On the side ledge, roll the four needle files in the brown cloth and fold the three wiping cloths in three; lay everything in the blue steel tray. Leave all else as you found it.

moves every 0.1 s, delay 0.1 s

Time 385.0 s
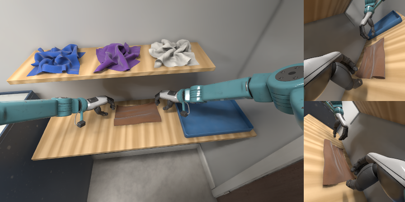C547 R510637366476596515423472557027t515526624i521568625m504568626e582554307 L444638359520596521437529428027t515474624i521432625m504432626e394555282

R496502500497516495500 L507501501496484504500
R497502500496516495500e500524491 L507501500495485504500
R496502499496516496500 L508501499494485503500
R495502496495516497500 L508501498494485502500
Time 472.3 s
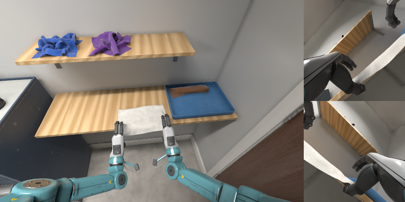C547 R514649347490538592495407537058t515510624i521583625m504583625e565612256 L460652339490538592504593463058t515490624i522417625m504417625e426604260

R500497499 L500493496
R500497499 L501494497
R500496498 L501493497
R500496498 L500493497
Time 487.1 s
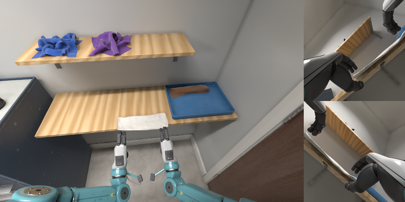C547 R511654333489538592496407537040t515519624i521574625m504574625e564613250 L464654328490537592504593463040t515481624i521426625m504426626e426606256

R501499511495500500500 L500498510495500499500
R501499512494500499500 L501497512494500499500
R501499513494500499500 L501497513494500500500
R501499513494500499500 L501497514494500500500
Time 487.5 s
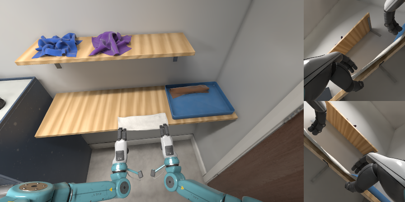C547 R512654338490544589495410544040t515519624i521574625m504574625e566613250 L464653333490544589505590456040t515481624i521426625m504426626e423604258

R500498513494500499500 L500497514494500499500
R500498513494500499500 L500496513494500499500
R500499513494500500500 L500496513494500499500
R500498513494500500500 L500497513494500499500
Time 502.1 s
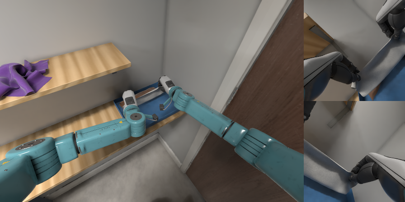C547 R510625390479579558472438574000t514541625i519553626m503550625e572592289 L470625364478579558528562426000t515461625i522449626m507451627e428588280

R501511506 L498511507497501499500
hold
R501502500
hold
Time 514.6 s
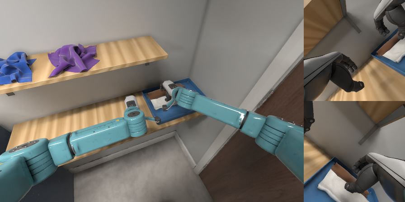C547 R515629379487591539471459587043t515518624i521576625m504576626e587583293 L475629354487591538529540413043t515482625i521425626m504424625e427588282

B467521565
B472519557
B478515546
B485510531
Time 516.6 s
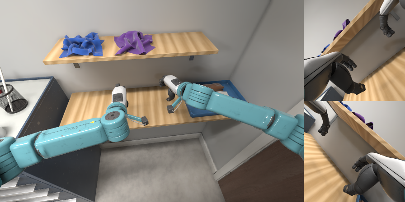C547 R513606362483590539464457583057t515511624i521583625m504583626e596577290 L467606349489583555516556419057t515489625i521417626m504417625e408583277

R500457485497495499500 L492456497507503501500
R500456488497495499500 L493456497507503501500e487482504
R500454492497495498500 L495457498506503501500e489481505
R500452496496494497500 L497458499504502501500e494482507
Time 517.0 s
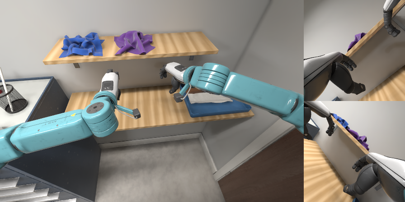C547 R514590356482592535458460582057t515511624i521583625m504583626e601567293 L464589348491577563512563423057t515489625i521417626m504417625e401576277

R499451500495493497500 L498458500503501501500e498482509
R499448505494491496500 L500457502e501480511
R498446507493490495500 L500457504e503479512
R498452508492490495500 L500463505e504481511
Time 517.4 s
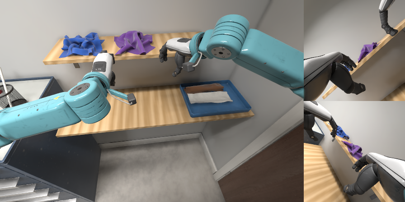C547 R513567356484595526446469578057t515511624i521583625m504583626e600553298 L463569349492574566509567426057t515489625i521417626m504417625e400568281

R497465510492490495500 L499473506
R494481516492490494500 L499484509499500500500
R492493523492490493500 L498494512
R488500533492490492500 L498499516498500500500
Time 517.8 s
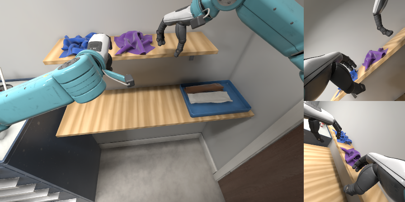C547 R512554361489599512433484572057t515511624i521583625m504583626e592542305 L463559352491575565509566426057t515489625i521417626m504417625e401562285

R486501539493490492500 L497499518
R487502536494492494500 L497499517499500499500
R490502528496495495500 L498500513499500499500
R495502516 L500500507
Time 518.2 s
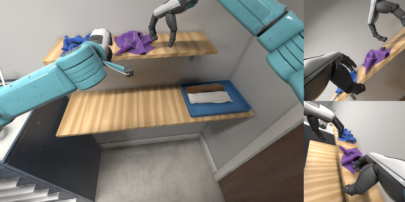C547 R507554375498600500423498563057t515511624i521583625m504583626e574535311 L462559359492577564510564424057t515489625i521417626m504417625e402561285

hold
hold
hold
R500500501500500500500
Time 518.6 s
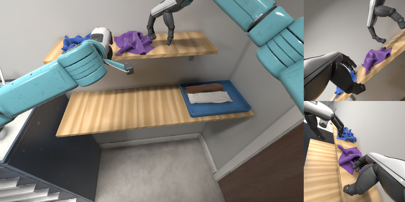C547 R506555377500600500422500563057t515511624i521583625m504583626e567533312 L462559360492577564510564424057t515489625i521417626m504417625e402561286

hold
R499500501 L501501503
R496501504500499499500 L504502508
R493502508499498499500 L506504514
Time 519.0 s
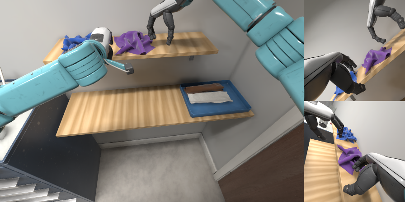C547 R506555378500600500422500563057t515511624i521583625m504583626e567533312 L462559361492577564510564424057t515489625i521417626m504417625e403561286

R491503510499497499500 L506506518e509498505
R491505510499496499500 L506508518e509499505
R492507508499496498500 L506509514e507501503
R494508506500497498500 L504511509
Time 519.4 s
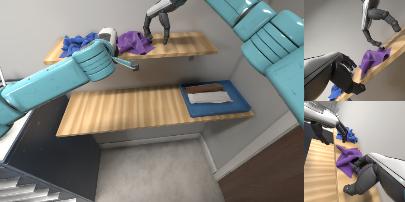C547 R502557382502600498419502559057t515511624i521583625m504583626e558531312 L465562368492577563510564424057t515489625i521417626m504417625e406560288

R496509504 L502513505
R498512502 L501514502
R499512501 L501513501
R499511501 L500511500
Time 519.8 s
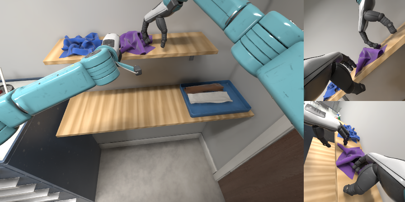C547 R501561383503600498418504557057t515511624i521583625m504583626e553531312 L466567370492577564510564424057t515489625i521417626m504417625e408563288

R500510501 L499510500
R500508500 L499508500
R500505500 L500505500
Rm500501500 L500503500
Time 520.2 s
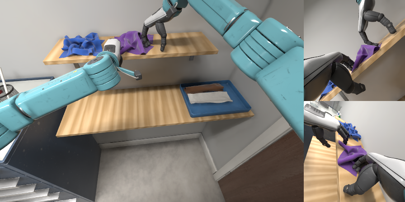C547 R501564383503600499418503557057t515511624i521583625m504583625e554534312 L466571370492577564510564424058t515489625i521417626m504417625e408565287

R500503500
hold
Li499501500
hold
R501503499 Li499502500
R501502498499502500500m500502500 L500501501501500500500i500502500
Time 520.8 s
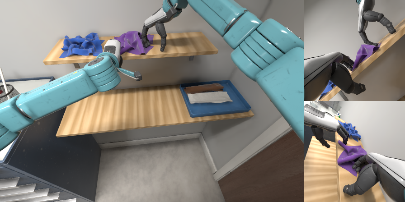C547 R500564384503600499418503557057t515510624i521583625m504583625e554534313 L466571370492577564510564424058t515489625i521416625m504416625e408566287

R502502497499505500500 L500502500
R504502495499508500500 L500502499502500501500i500502500
R506502493500510500500 L500502498503500501500
R507502491500512500500m500499500 L501502497503500500500i500503500
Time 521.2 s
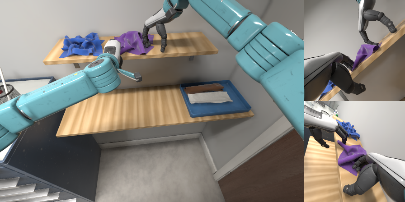C547 R501564382502600498422503562059t515510624i521583625m504585625e558536313 L466572370491575565510566425059t515489625i521416625m504416625e408566286

R506502491500514500500m500499501 L501502497503500500500
R506502492500514500500m500498501e519501498 L501502497503500500500m500501500
R506502492501513501500 L501502497503500500500i500504500
R507503493504511503500 L501502497503500501500
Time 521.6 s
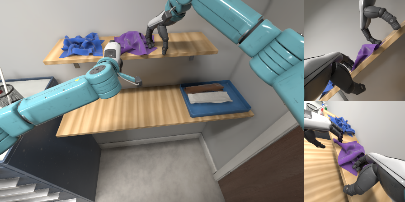C547 R504564379501600500435501576059t515510624i521583625m504585625e567538312 L466572368491572569509570429059t515489625i521416625m504416625e407568285

R506504493506509504500 L501502497
R505504493508508505500 L501502498502500500500i501504500
R505504493509508505500 L500502498502500500500
R505505493509508505500m500499500 L500502498502500500500
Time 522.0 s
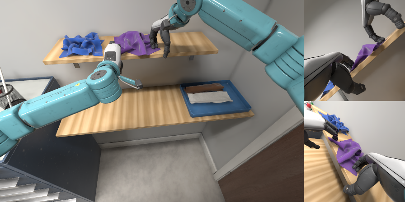C547 R506565376496600509446491584058t515510624i521583625m504584626e577541310 L466572367491569572509572432058t515489625i521416625m504416625e407569285

R504505494509508505500 L501502498502500500500
R503506495509508505500m500499499 L501502498502500501500e498499499
R504506495508508505500 L500502498502500501500
R504506495508509505500 L500502499502500500500i499505500
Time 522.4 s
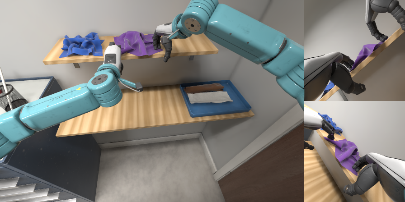C547 R507567374491597523458475587058t515510624i521583625m504584626e584545308 L466572367490566574509575434058t515489625i522416625m504416625e406570284

R504506495509508504500 L500502499502500500500
R503506496510507504500 L500502498
R503506496511506503500m500498500 L500502498501500501500i499504499
R504506496512505503500 L501502499502500500500
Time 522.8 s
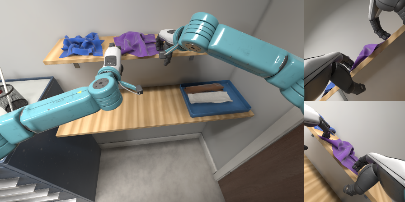C547 R509568372487592538470460587058t515510624i521583625m504584625e589551305 L466573366490564576508577437058t515489625i521417626m504417625e406570284

R503506497512504502500 L501502499502500500500
R503506497512504502500 L501502498i500504500
R503506497512505503500 L500502498501500501500
R503506497512505503500m500498501e502514495 L500502499502500501500
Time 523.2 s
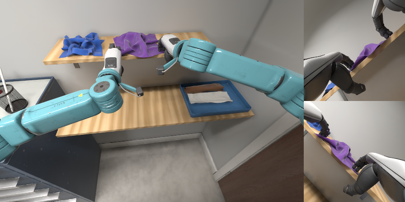C547 R510570371487583554478444580058t515510624i521583625m504583625e591557303 L466573365490562578508579439058t515489625i520417625m504417625e406571283

R503506497512505502500 L500502499502500500500
R503506498512505502500 L500502499502501500500
R502506498512504503500 L501501498
R502506498512504503500 L501501498501500500500
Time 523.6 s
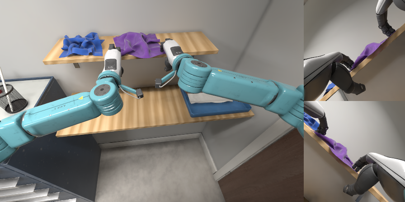C547 R511571370488571569486430570058t515510624i521584625m504583626e592564300 L466573365490559580508581441058t515489625i521417625m504417625e406572282

R502506499511504502500m500498499 L501502499501500500500
R501505499508504502500 L500502500501500500500i501504501
R501504500505503501500 L500501500501500500500
hold
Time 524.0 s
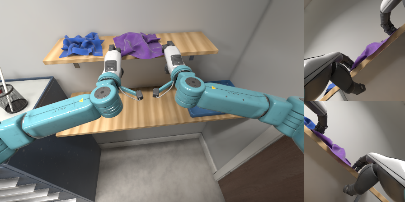C547 R512573370489559580492419558058t515510624i521583625m504584625e590570298 L466573364490558581507582443058t515489625i521417625m504417625e405573282

hold
hold
hold
R500500502t500504500i500496500m500495500 L501500501499501500500t500496500i500505500m500504500
R500499502t500505500i500495500 L501499501499502500500t500495500m500505500
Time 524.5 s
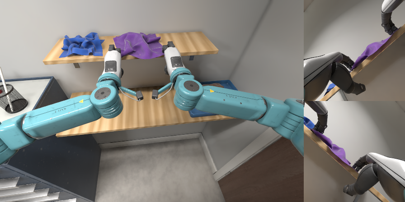C547 R512573370490557581493418557058t515510624i521584625m504584625e590571298 L466573364490557581507582443057t515489625i522417626m504417625e405573282

R500498502i500495500m500495500 L501498501500503500500i499499500m500505500
R500499502t500504500i500495500m500495500 L501497500500503500500t500496500m500499500
R500498502t500504500i500495500m500495500 L501496500500503500500t500496500
R500498502t500504500i500495500m500495500 L500496501500503500500t500496500m500498500
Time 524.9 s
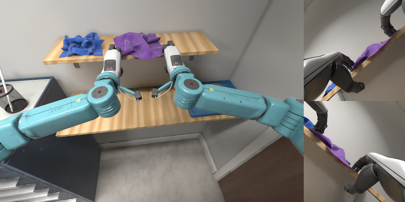C547 R512572370490557581493418557049t515515625i521579625m504579625e590570298 L467572364493557582505582443051t515484625i521417626m504420626e404572281

R500498501t500504500i500495500m500495500 L500496501500504500500t500496500i500498500
R499497501t500504500i500495500m500495500 L500496501500504500500t500496500
R499497501t500504500i500495500m500494500 L500496501500504500500t500496500
R500497502t500504500i500495500m500494500 L500497501500504500500t499496500i500498500
